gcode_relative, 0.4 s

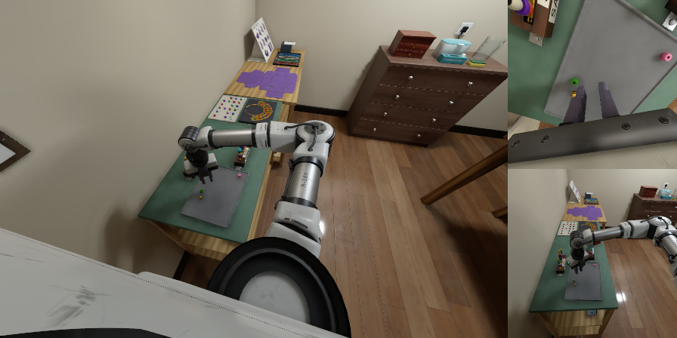R 582 310 77, 0 0 -100, 61 -79 0, 22. Base. Camera 243 19 661, 60 16 -79, 25 -97 0

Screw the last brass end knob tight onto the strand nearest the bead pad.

G91 G1 X-46.0 Y16.4 Z-28.7 A-0.3 B-0.2 C12.9 S21.6
